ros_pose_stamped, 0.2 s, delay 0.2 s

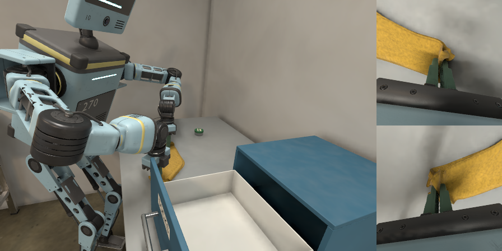R 435 -144 18, 2 5 -100, 32 94 6, 5. L 387 145 16, 5 -7 -100, -62 78 -8, 6. Base. Camera 653 -749 500, -16 92 -37, 98 20 5
right_pose: {position: {x: 0.4355, y: -0.1445, z: 0.0178}, orientation: {x: 0.164, y: 0.986, z: 0.028, w: 0.006}}
right_gripper: {position: 0.0047}
left_pose: {position: {x: 0.3872, y: 0.1445, z: 0.0157}, orientation: {x: -0.327, y: 0.944, z: -0.039, w: 0.011}}
left_gripper: {position: 0.0060}
base: {forward: 0.0000, left: 0.0000, turn_left: 0.000}

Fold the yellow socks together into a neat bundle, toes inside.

right_pose: {position: {x: 0.4428, y: -0.0963, z: 0.0646}, orientation: {x: 0.092, y: 0.996, z: 0.019, w: 0.003}}
right_gripper: {position: 0.0000}
left_pose: {position: {x: 0.3871, y: 0.1465, z: 0.0193}, orientation: {x: -0.325, y: 0.938, z: -0.116, w: 0.030}}
left_gripper: {position: 0.0045}
base: {forward: 0.0002, left: 0.0000, turn_left: 0.000}
